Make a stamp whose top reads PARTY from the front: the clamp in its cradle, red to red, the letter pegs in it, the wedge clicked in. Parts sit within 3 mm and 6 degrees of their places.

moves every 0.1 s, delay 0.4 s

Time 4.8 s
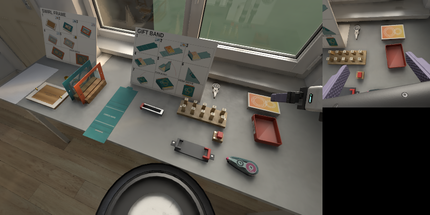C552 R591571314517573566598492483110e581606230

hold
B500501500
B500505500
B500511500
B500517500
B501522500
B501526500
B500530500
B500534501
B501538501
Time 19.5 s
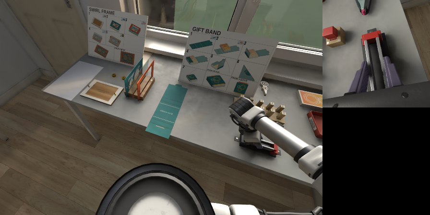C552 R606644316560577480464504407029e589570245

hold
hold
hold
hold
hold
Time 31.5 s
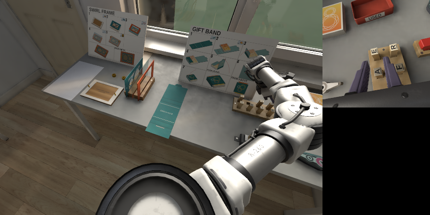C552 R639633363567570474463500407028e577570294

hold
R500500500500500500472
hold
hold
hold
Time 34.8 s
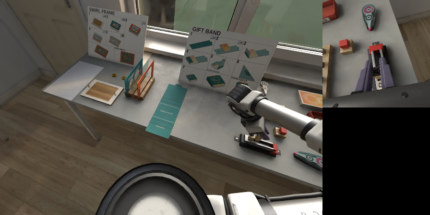C552 R605629317567570474463500407015e587552252

R498507502
R499510501
R499512500
R499513500
R499512501
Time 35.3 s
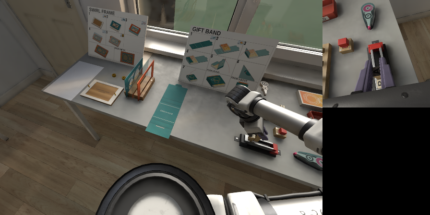C552 R604630317566570474463500407015e587553253

R498510501
hold
R499502500
hold
hold
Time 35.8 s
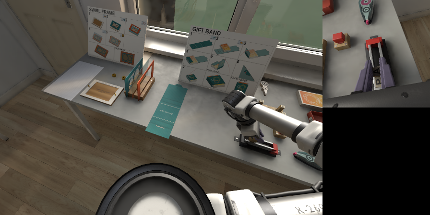C552 R604637317566570474463500407015e588557255

R499500500500500501513
hold
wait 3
R501500500
hold
hold
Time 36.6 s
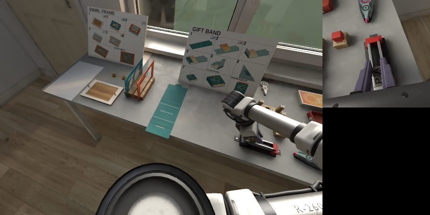C552 R603638317566570474463500407024e588558255

hold
R500493500
R500485500
R502475502
R506471504
R516478511
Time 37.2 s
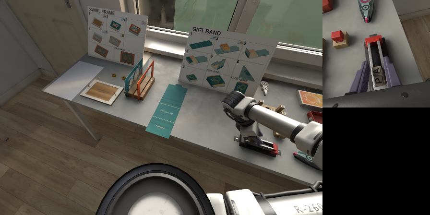C552 R603638317566570474463500407028e588558255

R526489519
R534496526
R540499531
R543500532
R543501533
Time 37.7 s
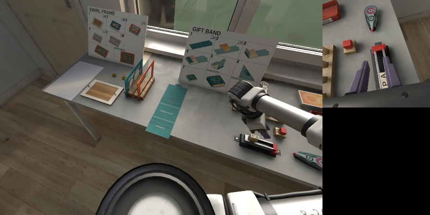C552 R607626320566570474463500407028e586551254

R543501533
R542501531
R536504526
R528506521
R516510513
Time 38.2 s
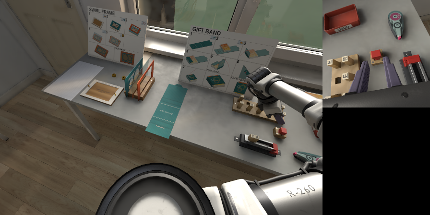C552 R627625336565571473463499407028e586556266

R507513506
R502510502
hold
hold
R502503500500499500500
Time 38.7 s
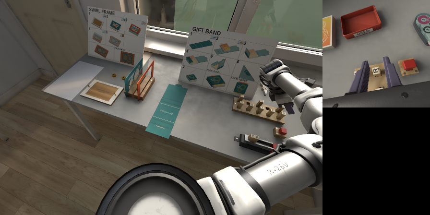C552 R644627348565571473463499407028e583563279

R504508500
R505514500
R505518500
R503516500
R502511500
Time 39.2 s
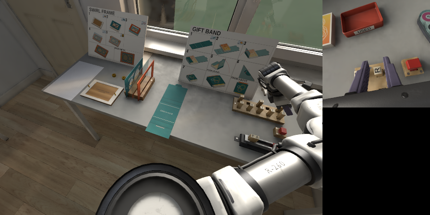C552 R645631348566570474464500407028e583565280

R500506500
hold
R500500501
R501500500501500500472
R500500500
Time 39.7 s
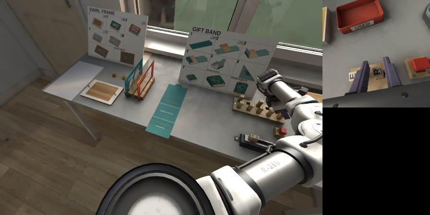C552 R647638348566571474464500407028e583569282

hold
hold
hold
hold
hold
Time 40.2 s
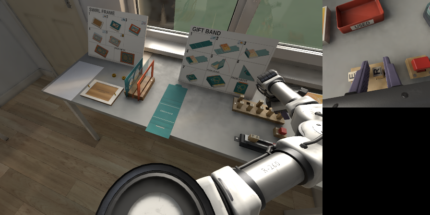C552 R647638348566571475464500407028e583570281

hold
R500494500
R500486500
R499476499
R496471497
R487474491
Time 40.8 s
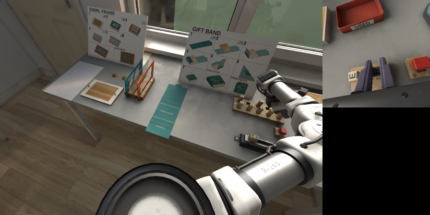C552 R647638348566571475464500407015e583570281

R478483485
R469492479
R462498475
R459501472
R459501471499501501500
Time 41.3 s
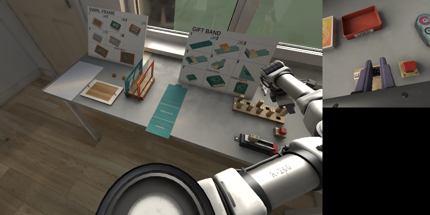C552 R643626346566571475464501407015e584562277

R459503470
R461504469
R468507467
R475509467
R484509475
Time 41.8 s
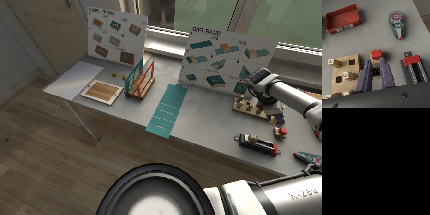C552 R623625332566570475464500407015e586554263

R491506484
R495504492
hold
hold
hold
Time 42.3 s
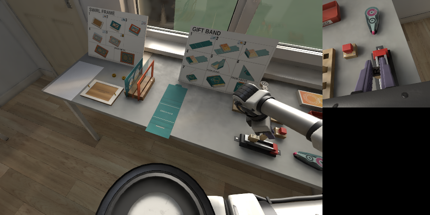C552 R609629317566571475464500407015e587552251

R499502501
R498505501500501500500
R498508501
R499510500
R499512500
R499513501
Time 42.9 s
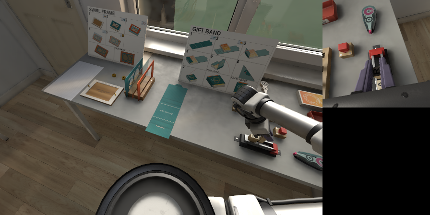C552 R608630316566571474464500407015e587552250

R499512501
R499509501
R499505500
hold
hold
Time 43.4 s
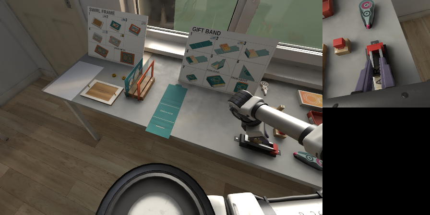C552 R607636316566571473463500407015e587556252

hold
R500500500500500500513
hold
hold
hold
hold
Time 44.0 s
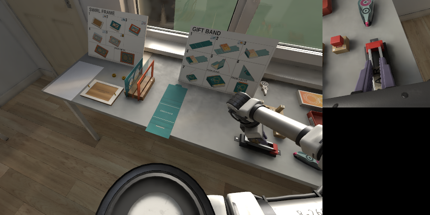C552 R607638316566571474463500407015e588557253

hold
R500494500
R500487500
R501478501
R502472504
R505477513
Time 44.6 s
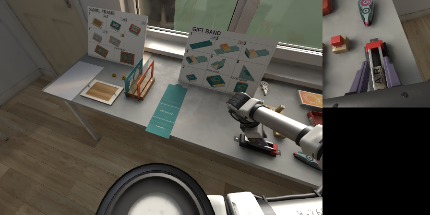C552 R607638316566571474463500407028e588557253

R509486522
R513494534
R516499541500499501500
R518501545
R518500546
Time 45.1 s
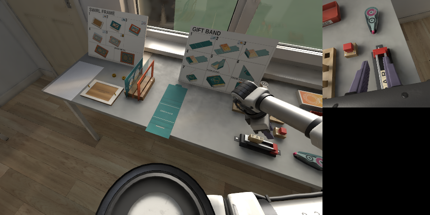C552 R609626320566571474463500407028e587551253

R518501546
R517501544501499500500
R514504536
R511508526
R506512515
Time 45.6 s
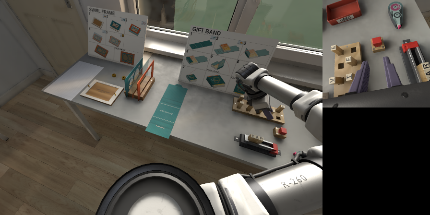C552 R617625342565572474463499407028e585555270

R502512506
R501508501
hold
hold
hold
